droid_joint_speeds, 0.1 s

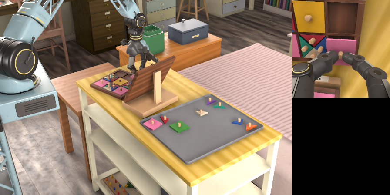R joints -33 49 -8 98 11 33 -6, 667 314 72, 0 0 -100, 91 41 0, 6, tips 0 -18 178, 30 126 156, 0 11 179, -30 126 156. Torso joints 575. Base. Camera -34 -1352 983, 35 79 -51, 90 -43 -4

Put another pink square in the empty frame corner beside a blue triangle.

[-0.34, 0.06, -0.28, 0.03, -0.10, -0.13, 0.32, 1.00, 0.000, 0.000, 0.000, 0.000, 0.000, 0.000, 0.000, 0.000, 0.000, 0.000, 0.000, 0.000, -0.001, 0.000, 0.000, 0.00]
